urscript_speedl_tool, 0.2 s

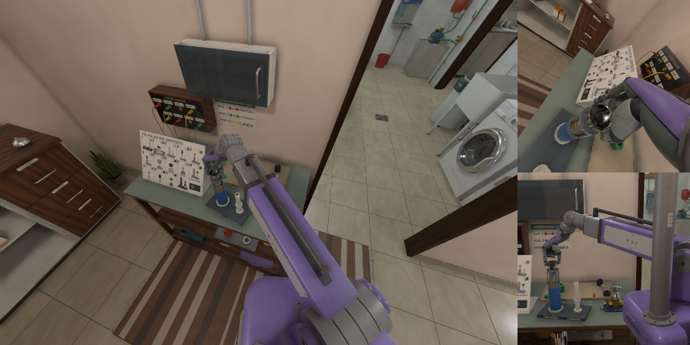R -200 597 521, 0 100 0, -86 0 51, 19, tips -5 20 122, 34 69 123, 6 38 90, -9 33 82, -18 33 73. Base. Head 4 49. Camera 863, 0 76 66, 100 0 0

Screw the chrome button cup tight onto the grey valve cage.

speedl(in_tool([0.000, 0.000, 0.000, 0.00, 0.00, 0.00]), a=5)
rq_move(208)
set_thumb([0.025, -0.014, -0.001])
set_index([-0.024, 0.011, -0.001])
set_middle([0.000, 0.000, 0.000])
set_ring([0.000, 0.000, 0.000])
set_little([0.000, 0.000, 0.000])
set_base([0.000, 0.000, 0.00])
set_head([0.00, 0.00])
